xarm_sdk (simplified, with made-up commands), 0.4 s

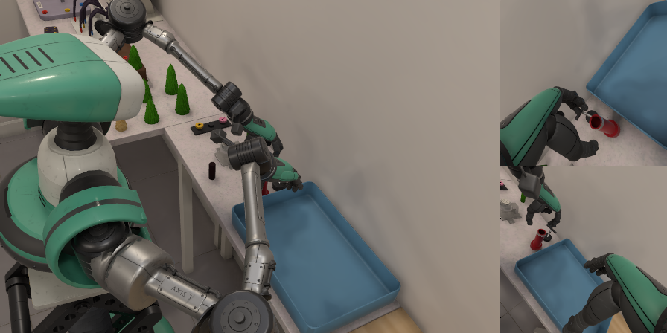R 418 -117 265, 0 0 -100, 92 40 0, 96, tips 15 -12 123, 21 106 124, 4 106 125, -13 107 122, -28 104 102. L 512 118 158, -2 1 -100, -96 29 2, 54, tips 15 -12 124, 24 -81 125, 6 -82 125, -10 -40 66, -21 -39 59. Base. Camera 8 -799 1057, 34 66 -67, 91 -40 7
right.set_servo_cartesian([417.5, -116.9, 265.3, 179.9, 0.1, 113.5])
right.set_gripper_position(850)
right.move_thumb(14.9, -12.0, 123.1)
right.move_index(21.1, 105.6, 124.2)
right.move_middle(4.0, 106.3, 125.3)
right.move_ring(-12.5, 106.7, 121.6)
right.move_little(-28.1, 104.4, 102.2)
left.set_servo_cartesian([512.0, 117.7, 157.9, 178.9, 0.3, -107.1])
left.set_gripper_position(477)
left.move_thumb(15.1, -12.4, 124.3)
left.move_index(23.5, -80.8, 125.4)
left.move_middle(6.2, -81.6, 125.3)
left.move_ring(-10.1, -39.9, 66.2)
left.move_little(-21.3, -39.2, 59.5)
base.move(0.0, 0.0, 0.0)

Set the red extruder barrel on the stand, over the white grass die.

right.set_servo_cartesian([417.7, -117.0, 265.1, 179.9, 0.1, 113.5])
left.set_servo_cartesian([525.6, 110.9, 139.5, 179.6, 0.0, -120.0])
left.set_gripper_position(475)
left.move_thumb(15.3, -12.6, 124.3)
left.move_index(23.5, -81.0, 125.4)
left.move_middle(6.2, -81.7, 124.8)
left.move_ring(-10.2, -39.7, 65.6)
left.move_little(-20.6, -39.5, 59.5)
base.move(0.1, 0.0, 0.0)
